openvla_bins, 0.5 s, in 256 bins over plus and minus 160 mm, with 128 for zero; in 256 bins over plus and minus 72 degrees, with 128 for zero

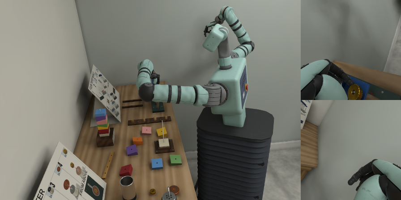R 422 -463 1831, -5 88 47, -78 -33 54, 23, tips 12 15 104, 13 64 105, 5 36 62. L 39 -77 1611, 9 88 46, -42 45 -79, 19, tips 13 -17 104, 12 -60 105, 5 -38 53. Base. Camera 1748, -9 -88 -47

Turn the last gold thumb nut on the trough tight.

128 128 128 128 128 128 73 128 128 128 128 128 128 128 128 128 128 128 128 119 44 83 66 128 128 128 128 127 128 128 128 134 128 128 128
